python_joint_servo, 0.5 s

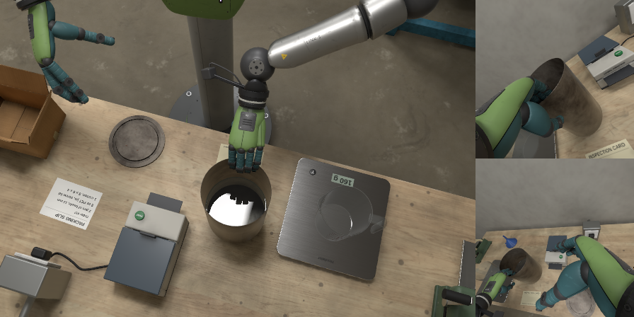R joints 98 43 -50 107 86 -89 99, 508 -91 1365, 3 74 -67, 95 -24 -22, 96, tips 15 -12 123, 21 106 124, 4 106 125, -13 107 122, -28 104 102. L joints -53 132 53 125 51 -59 89, 541 180 1110, 23 0 -97, -97 2 -23, 25, tips 15 -31 124, 20 -71 125, 4 -70 125, -12 -72 121, -27 -80 109. Camera 874 230 2033, -34 -5 -94, -16 99 0
right.servo_j([1.703, 0.745, -0.870, 1.859, 1.496, -1.560, 1.735])
right.gripper.move(0.096)
right.move_thumb(0.015, -0.012, 0.123)
right.move_index(0.021, 0.106, 0.124)
right.move_middle(0.004, 0.106, 0.125)
right.move_ring(-0.013, 0.107, 0.122)
right.move_little(-0.028, 0.104, 0.102)
left.servo_j([-0.920, 2.296, 0.927, 2.190, 0.896, -1.036, 1.562])
left.gripper.move(0.025)
left.move_thumb(0.015, -0.031, 0.124)
left.move_index(0.020, -0.071, 0.125)
left.move_middle(0.004, -0.070, 0.125)
left.move_ring(-0.012, -0.072, 0.121)
left.move_little(-0.027, -0.080, 0.109)

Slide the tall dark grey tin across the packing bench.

left.servo_j([-0.863, 2.288, 0.952, 2.181, 0.986, -1.047, 1.504])
left.gripper.move(0.048)
left.move_thumb(0.015, -0.016, 0.125)
left.move_index(0.021, -0.080, 0.125)
left.move_middle(0.004, -0.078, 0.125)
left.move_ring(-0.012, -0.079, 0.121)
left.move_little(-0.027, -0.089, 0.109)
